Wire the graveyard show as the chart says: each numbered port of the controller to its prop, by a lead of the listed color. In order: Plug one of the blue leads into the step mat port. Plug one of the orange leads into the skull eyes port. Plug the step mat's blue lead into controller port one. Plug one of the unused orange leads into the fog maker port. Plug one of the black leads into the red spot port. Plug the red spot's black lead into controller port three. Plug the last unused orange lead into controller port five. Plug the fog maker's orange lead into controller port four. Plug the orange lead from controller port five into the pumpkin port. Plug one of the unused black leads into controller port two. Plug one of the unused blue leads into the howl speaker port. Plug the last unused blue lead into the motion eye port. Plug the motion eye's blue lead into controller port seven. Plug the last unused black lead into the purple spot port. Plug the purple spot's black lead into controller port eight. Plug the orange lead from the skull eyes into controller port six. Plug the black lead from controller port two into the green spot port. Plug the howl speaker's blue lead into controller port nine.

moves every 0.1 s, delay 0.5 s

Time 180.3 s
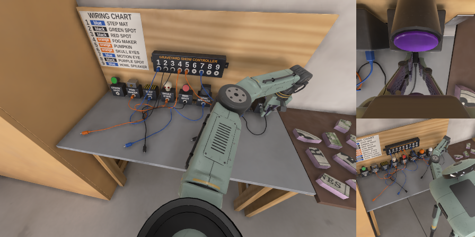C546 R619628387504598521598500482013e539567328 E511546

hold
R500500502
R500500499
R499500498
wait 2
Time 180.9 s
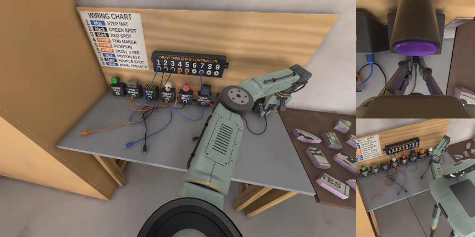C546 R620628387504598522598500482013e540568328 E511546

R500500500500500500500
hold
hold
hold
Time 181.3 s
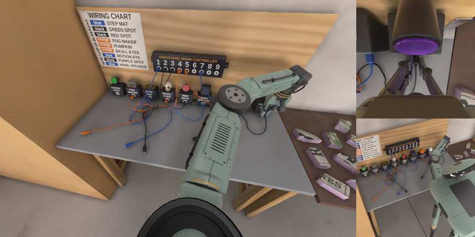C546 R619628387505597524598500482013e537567328 E511546

R500500499500500500513
hold
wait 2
R500499500
R499492497
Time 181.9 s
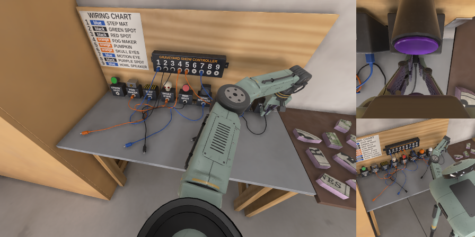C546 R620628387505597524598500482015e537567328 E511546

R499485493499500501500
R494475485499504501500
R489466477500509500500
R480466474500520500500e456475508
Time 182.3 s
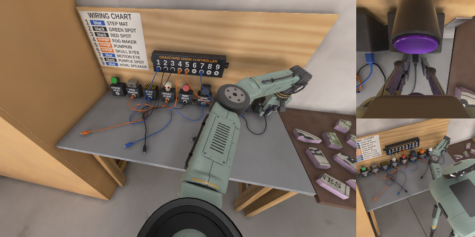C546 R619628387505597524598500482026e537567328 E511546

R475475473499532500500e450481508
R473485474499540500500e447491508
R473492476499542500500e452501506
R474496478499543500500e457506504
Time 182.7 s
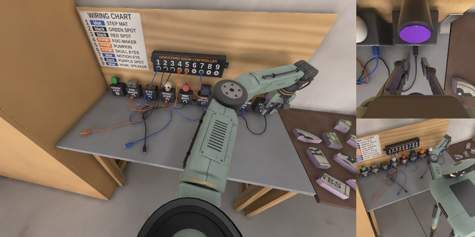C546 R618620382505597523597500477026e535564329 E511546

R475498479499543500500e463510503
R475499480499544500500e468513503
R475499482499544500500e472513501
R476499482498543500500e479514501
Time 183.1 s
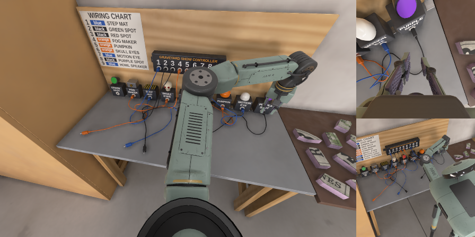C546 R606610369517597517570500429026e509556333 E511546

R477499482498543500500e483514501
R477500482499544500500e486513500
R477500483499544500500e489512500
R477499483499545500500e494511501
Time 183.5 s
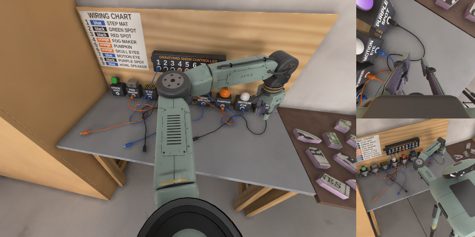C546 R595609361524597503513500401026e494561334 E511546

R477499483499544500500e496509501
R478499483499543500500e496508500
R477499483499543500500e497505500
R476499483499543500500e495493498
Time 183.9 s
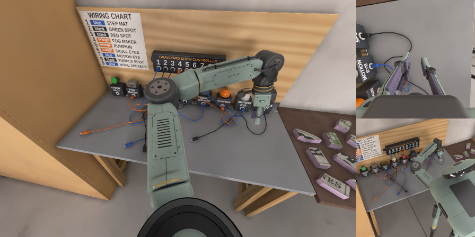C546 R585609353521597487451499413026e487566334 E511546

R476499482499544500500e493478496
R475499482500544501500e491471493
R475498482500542501500e491471492
R473499482499542500500e489475491
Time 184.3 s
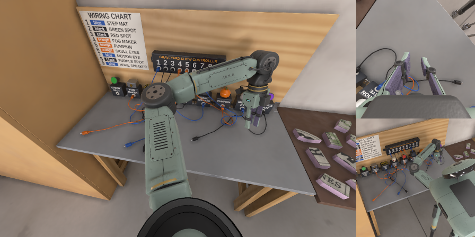C546 R575608346510597476408500461026e485569334 E511546

R472499481499542500500e487488493
R471500480499540500500e484490492
R470502479499538500500e482488490
R472507481499533501500e481495492
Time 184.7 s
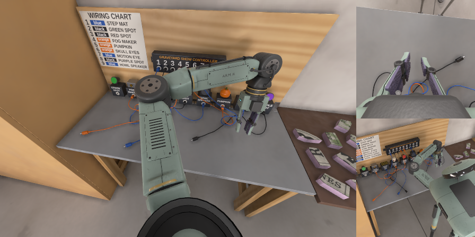C546 R564608338493597476403499526026e481559331 E511546

R478512485499525501500e485506497
R487514491499515500500e490509499
R494513496e495507500
R499508499
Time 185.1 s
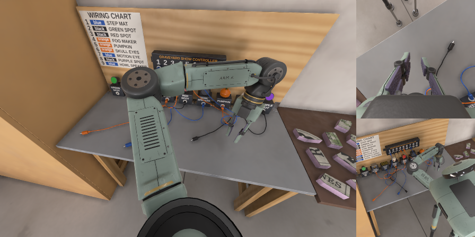C546 R551608329480597483436500577026e473553327 E511546

hold
hold
R500500500
hold
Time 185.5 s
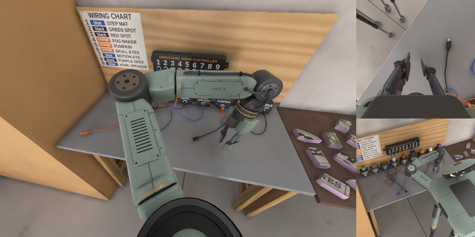C546 R544613324476596488457500590026e469555326 E511546

hold
hold
R500501500
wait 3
B501501500
B506507500
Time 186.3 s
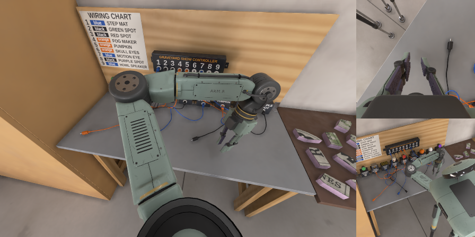C546 R545614325476596488456501590026e469556326 E511546

B513516500
B520525501
B525532501
B527535501
B526534500
